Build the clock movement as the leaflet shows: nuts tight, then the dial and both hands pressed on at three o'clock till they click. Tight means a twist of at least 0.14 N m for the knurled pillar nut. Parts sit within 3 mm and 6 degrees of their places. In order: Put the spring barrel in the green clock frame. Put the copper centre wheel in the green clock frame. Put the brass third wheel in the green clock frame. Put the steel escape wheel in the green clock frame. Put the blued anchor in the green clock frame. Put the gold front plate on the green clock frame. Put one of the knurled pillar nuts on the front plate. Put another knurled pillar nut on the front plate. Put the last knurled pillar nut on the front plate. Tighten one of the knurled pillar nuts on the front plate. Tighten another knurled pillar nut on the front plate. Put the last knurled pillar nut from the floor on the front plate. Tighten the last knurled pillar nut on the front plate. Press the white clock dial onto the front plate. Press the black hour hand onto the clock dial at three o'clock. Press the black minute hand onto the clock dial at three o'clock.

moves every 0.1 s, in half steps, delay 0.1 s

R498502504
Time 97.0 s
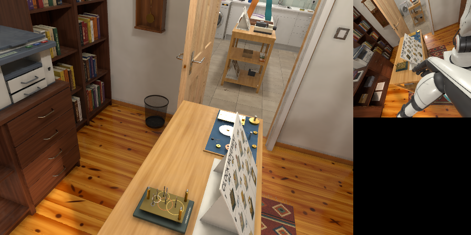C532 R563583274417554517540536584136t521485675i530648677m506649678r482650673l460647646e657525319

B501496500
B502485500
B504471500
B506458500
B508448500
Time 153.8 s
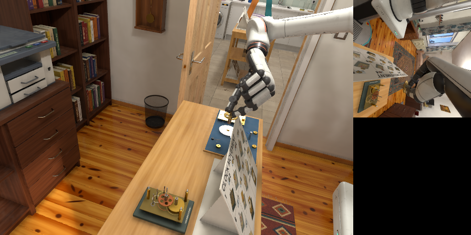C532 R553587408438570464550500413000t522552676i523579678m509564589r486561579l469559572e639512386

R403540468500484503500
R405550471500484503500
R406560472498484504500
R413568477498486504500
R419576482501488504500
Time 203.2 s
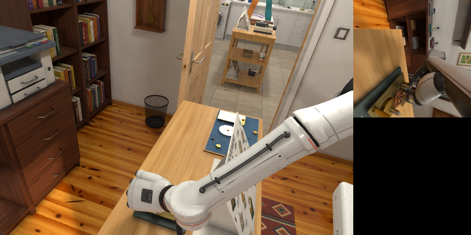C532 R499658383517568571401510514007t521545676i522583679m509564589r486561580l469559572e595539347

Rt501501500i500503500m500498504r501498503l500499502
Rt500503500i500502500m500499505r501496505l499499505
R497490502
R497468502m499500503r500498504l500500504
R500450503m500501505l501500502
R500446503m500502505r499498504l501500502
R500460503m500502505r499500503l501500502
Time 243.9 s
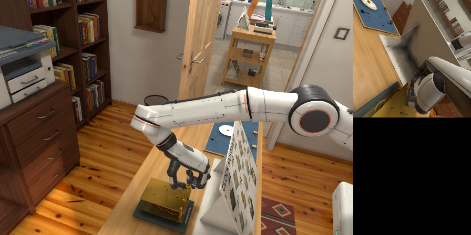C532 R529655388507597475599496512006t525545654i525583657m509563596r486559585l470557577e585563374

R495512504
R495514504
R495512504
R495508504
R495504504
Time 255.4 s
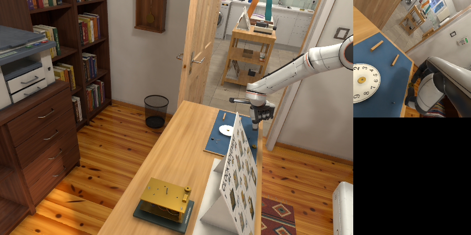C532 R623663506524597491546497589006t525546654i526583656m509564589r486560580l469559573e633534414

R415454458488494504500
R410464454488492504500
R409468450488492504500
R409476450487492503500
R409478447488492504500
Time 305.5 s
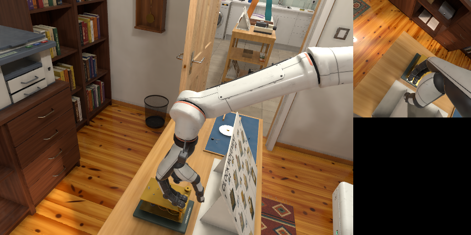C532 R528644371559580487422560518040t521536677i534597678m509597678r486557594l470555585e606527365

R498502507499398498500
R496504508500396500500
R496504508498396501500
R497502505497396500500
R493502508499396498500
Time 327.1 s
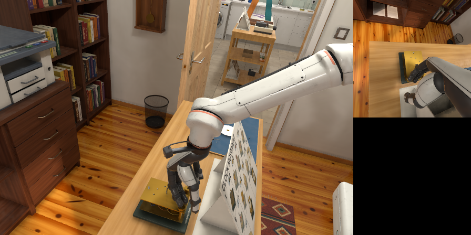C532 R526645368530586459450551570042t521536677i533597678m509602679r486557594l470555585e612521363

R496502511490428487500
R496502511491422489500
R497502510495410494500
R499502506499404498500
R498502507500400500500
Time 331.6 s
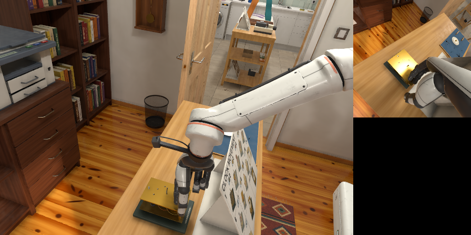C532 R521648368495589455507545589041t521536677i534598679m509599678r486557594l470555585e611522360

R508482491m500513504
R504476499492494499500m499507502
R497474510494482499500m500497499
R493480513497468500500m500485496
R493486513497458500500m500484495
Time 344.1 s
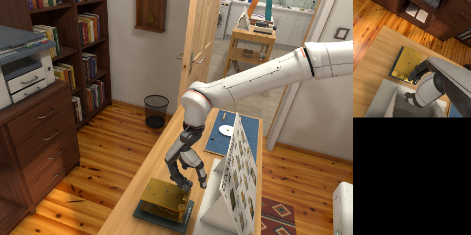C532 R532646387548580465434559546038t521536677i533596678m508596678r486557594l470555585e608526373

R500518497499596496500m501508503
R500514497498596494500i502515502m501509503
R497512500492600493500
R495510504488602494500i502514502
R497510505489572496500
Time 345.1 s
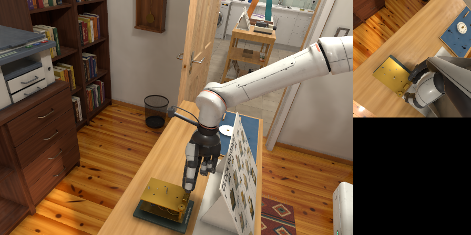C532 R527646385486576437516565574042t521536677i534599678m509599679r486557594l470555585e615521373

R501488504i501509502m500504501
R501486504504468499500
R501494502510424500500i500500501m499496499
R502504499508402501500i499491498m500495498
R503506500503402500500i499490498m500495498
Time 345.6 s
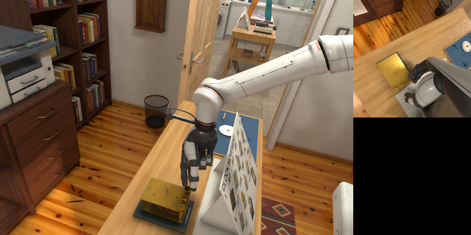C532 R529643385510579440487561578047t521536677i535607680m509601679r486557594l470555585e615521372

R502502503501402502500i499492498
R502502506501402502500
R502502506498404501500
R502504506498404501500
R501504507499402506500
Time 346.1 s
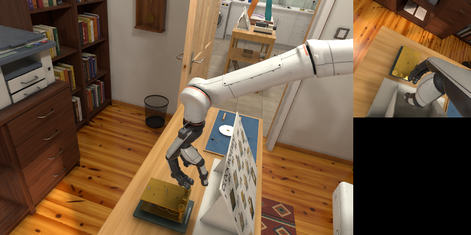C532 R533643388554580473429561535040t521536677i534597678m509598678r486557594l470555585e609525373

R502504509500404513500
R503504510499408518500
R503504510495412517500
R502504512493416513500
R498504514493420511500
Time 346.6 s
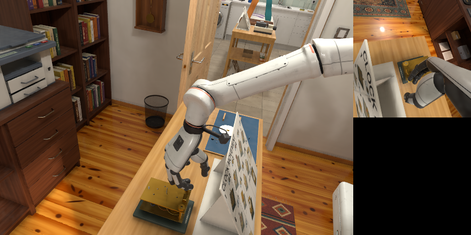C532 R533644392546586522423551462040t521536677i534597678m509598678r486557594l470555585e611524371

R494504512494418505500
R492504509497414500500
R491504507499410498500
R489504506499406498500
R490504503499404498500
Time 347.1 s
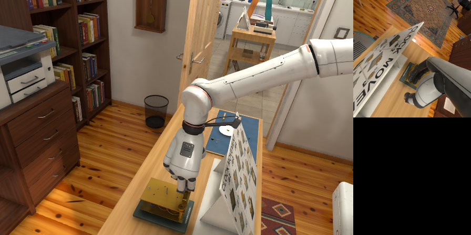C532 R530644395512588545477547415040t521536677i534597678m509598678r486557594l470555585e610525372

R488504502500402500500
R489508499503398500500
R490512497508398501500
R493522498506428501500
R495530504502478499500
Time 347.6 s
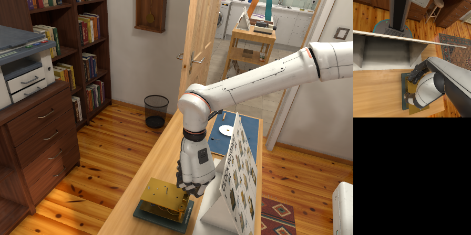C532 R525645394468587538554550433040t521536677i534597678m509598678r486557594l470555585e609525369

R499528508498532497500
R503520513496576495500
R505518516496600495500i501505501
R508518514499604498500i501506502m500503502
R512518511501600502500i501507502
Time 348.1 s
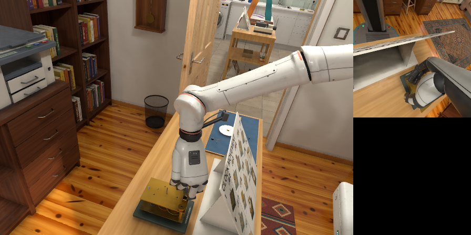C532 R527648395494589546514546412037t521536677i533593676m509595676r486557594l470555585e606528371

R513516510501598502500i501508503m500504503
R513518507503598500500i502509503
R514518504503594500500i502509502m500504502
R514520502504590499500i502510502
R512518498506588495500i502511502m499505502
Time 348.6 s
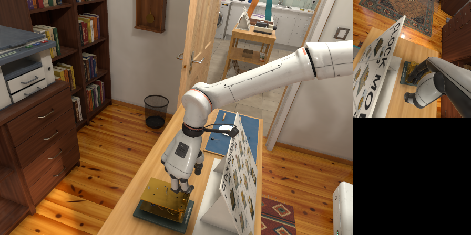C532 R531647393533589532439546436037t521536677i533593677m509596678r486557594l470555585e609526373

R509518498507582489500i502511502
R506518495508582484500i502512502
R503518495507584479500
R502518496504590479500m500505502
R503518495502596483500i502511502
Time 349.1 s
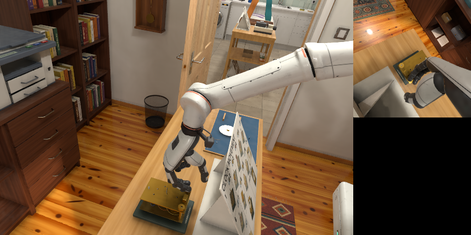C532 R533647390556583498417556500038t521536677i534595678m509596678r486557594l470555585e608526372

R505518493501600489500i502512502m500506502
R505520493501598494500
R503520495499596496500m500507502
R501518494498596494500
R499514496498596494500i501513502
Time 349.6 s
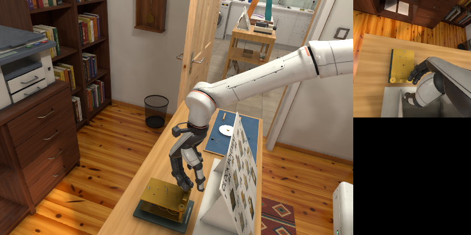C532 R531647386533580451452559565038t521536677i534596678m509596678r486557594l470555585e610525373

R498512497495598494500
R496510501488602494500
R497510502488582494500m501506502
R500510503492540496500i502511502
Ri502510502
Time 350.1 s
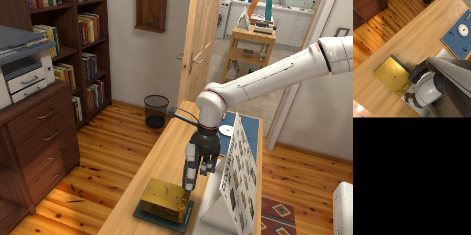C532 R527646385486576437515565575041t521536677i534599678m509599678r486557594l470555585e615521373

Ri502509502m501504502
Rm500503501
R498506501i501508501
R498490501i501508501m500502501
R500486503502476499500i501507501
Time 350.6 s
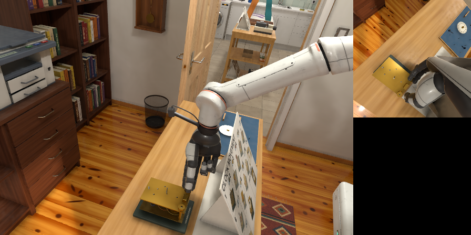C532 R527645385486576436516565574043t521536677i534601679m509601679r486557594l470555585e615521373

R501492502510432500500i500501500m500497499
R502502499510406500500i499493498m500496498
R500504500506400501500i499491498
R502502503501402502500
R504502505498404501500
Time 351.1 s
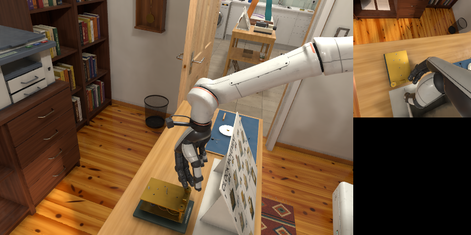C532 R531643386530580447461561569041t521536677i534599678m509598678r486557594l470555585e612523373

R502504506498404501500
R501504507500402503500
R501502507501400504500
R503504507500404510500
R505504509498408517500
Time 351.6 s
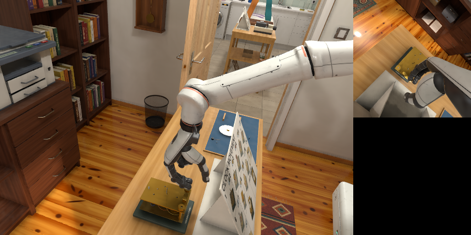C532 R533643389559581494420559509040t521536677i534598678m509598678r486557594l470555585e608526372

R504504512495412519500
R502504512494416515500
R499506511493418511500
R496504511494418505500
R493504511496414501500
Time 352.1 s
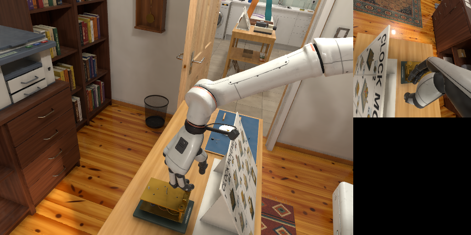C532 R533644393535588532435548441040t521536677i534598678m509598678r486557594l470555585e612523371

R489504509499410498500
R489504506499406498500
R491504505499404498500
R488502504500402500500
R488506502503400500500
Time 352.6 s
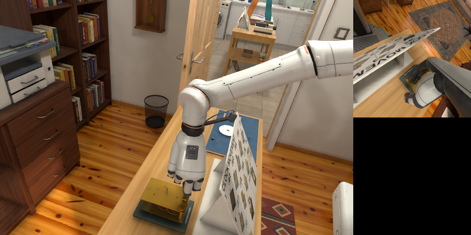C532 R528644395495588547506547412040t521536677i534597678m509598678r486557594l470555585e609525371

R490512497506398501500
R492520496507420499500
R493528501504466499500
R498530507499520498500
R504520512495568497500
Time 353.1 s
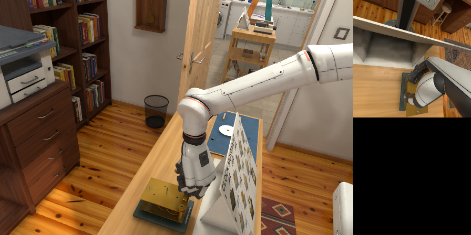C532 R525647394467587538556550434038t521536677i534594677m509596677r486557594l470555585e608526369

R507518515493598495500
R508516514498604497500i500506502m500503502
R510516510500602500500i501507502
R513516507501598502500i501508502m500504502
R513516507503598500500i501509502
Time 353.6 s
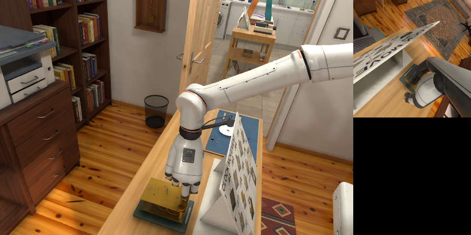C532 R529648395509589545484546413036t521536677i533592677m509595677r486557594l470555585e606528372

R512516503503594500500i501510502m500505502
R513518500503592500500i501511503m500505503
R512516498505590496500
R507516497507582489500i502512503m500506503
R503518495509580485500i502512502
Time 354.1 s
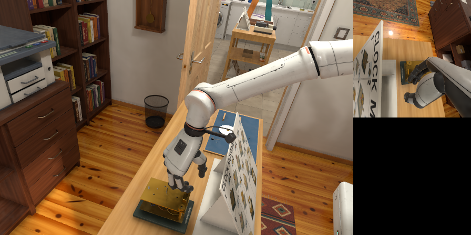C532 R533647392542588522424548457038t521536677i533594678m509596678r486557594l470555585e610524373

R502518496506586482500i502512502
R502518496504590479500i502513502
R502518496501594482500m500506502
R503518495501600489500i501513502
R503518495501598494500m500507502
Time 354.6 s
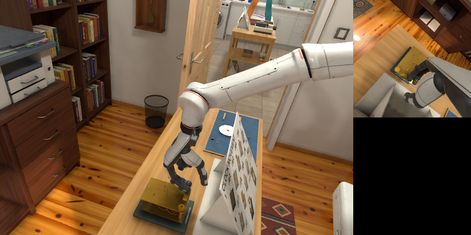C532 R532647388555581479424559526038t521536677i534595678m509595678r486557594l470555585e607527373

R503518495501598494500i502514502
R501518494499596493500m500507502
R499514496498596494500i502514502
R499512498496598495500
R497510502491602495500m500507502
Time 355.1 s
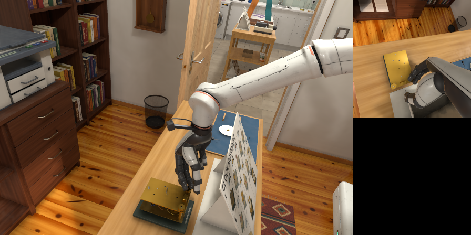C532 R529646385516580442477560576039t521536677i533597678m509597678r486557594l470555585e612523373

R497510505486588496500i502513501
R498510504492548496500
hold
hold
Ri501509502m500504502
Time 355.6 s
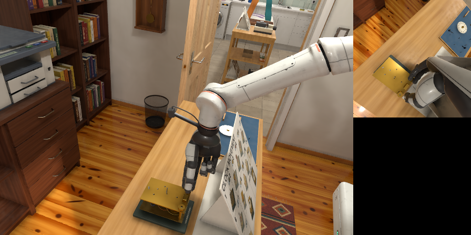C532 R527646385485576437516565575042t521536677i534600678m509599678r486557594l470555585e615521373

R501506504
R501492504i501508502m501503502
R501486504502484499500m501502500
R501490502507442499500i501503500m500497498
R502500499510408500500i499493499m500496498
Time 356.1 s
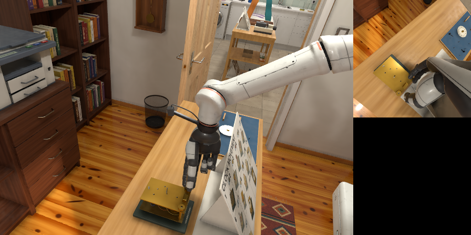C532 R528643385493577437507564577047t521536677i535607680m510602680r486557594l470555585e616520373

R503504500506402501500i499491499
R502504503501402502500i499492499m500498500
R502504506500402500500
R501502504500402500500
R501502504498402501500
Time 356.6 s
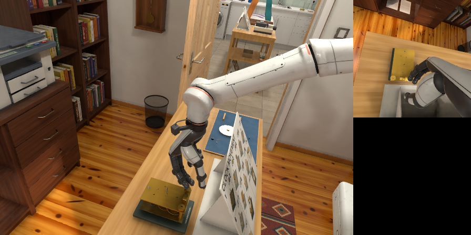C532 R532643387546579460440561553040t521536677i534598679m509598678r486557594l470555585e610524373

R501504507498402504500
R503506507500404510500
R505504509498406517500
R503502510497412518500
R501504514494416515500
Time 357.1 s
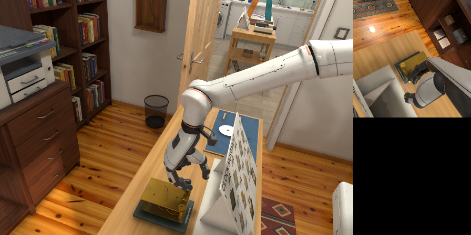C532 R533644391553584511418554481040t521536677i534598678m509597678r486557594l470555585e609525371

R500504513493420511500
R496504511493418508500
R495504509497414502500
R492504509499412498500
R489504506499408498500
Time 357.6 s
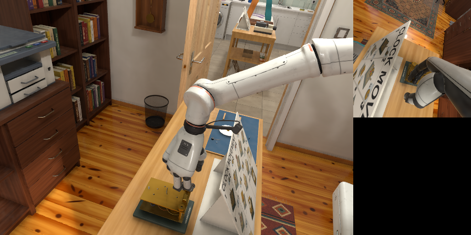C532 R531644394523588541456547424040t521536677i534598678m509597678r486557594l470555585e611524372

R488504504499404498500
R487504503499404498500
R488504502502402499500
R490510497506398501500
R492518496507412502500
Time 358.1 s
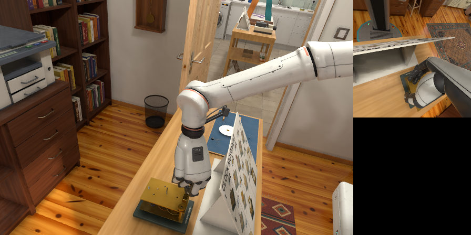C532 R526644395479588543536548420040t521536677i534598678m509597678r486557594l470555585e608526370

R493528501504456499500
R496530508500510497500
R502522512496560495500i500501500
R504520515495594497500i500504501
R508518514496604498500i501506501
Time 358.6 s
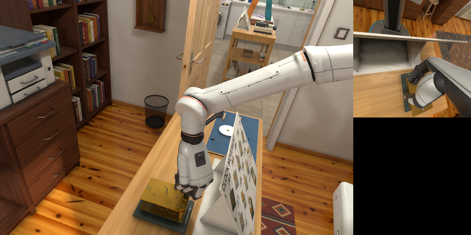C532 R526648394480588543538547420036t521536677i533593677m509595677r486557594l470555585e606527370

R512518511500602500500i501507501m500504501
R512516508503600500500i501508502
R513516507503600500500i501509502m500505502
R512516503503594500500i502509502m499505502
R513518500503592500500i502510502
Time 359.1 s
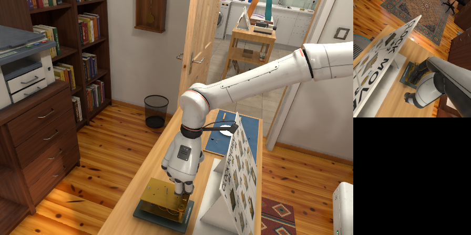C532 R531648394524589540456546423037t521536677i533593677m509595677r486557594l470555585e608527373

R512518498505590496500i502510502m499505502
R507516497507584492500i502511503m500506503
R506516495507580487500i502511503
R503516495506584482500i502512503m500506503
R501518494504588479500i502512502m500506502
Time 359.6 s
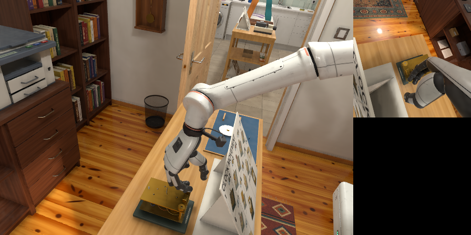C532 R533647391551585510417552480038t521536677i533595678m509596678r486557594l470555585e609525372

R501518494503594482500i502512502
R502518493501598489500i502512502
R503518495499600493500i502513502m500507502
R503518495499598493500
R501518494501596494500i502513502m500507502
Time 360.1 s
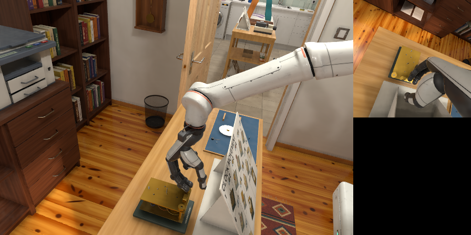C532 R532647387545580461437560550038t521536677i534596678m509596678r486557594l470555585e609526373

R499516496499598496500i502513502
R498512497496598495500i502514502m500508502
R496510501491602495500m500507503
R495508504488592494500m500507503
R497510505491554495500
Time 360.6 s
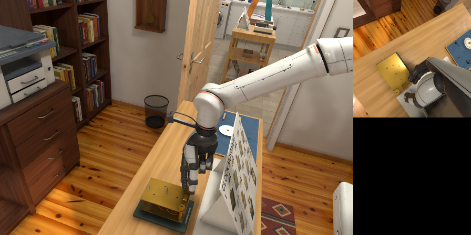C532 R528646385495578437504563577041t521536677i534598678m509598678r486557594l470555585e614521373

R498512504495518497500
R500512503m501505501
Ri502510501
R500508503i502509501m501504501
R500496503
R500486503502490499500i501508502m500503501
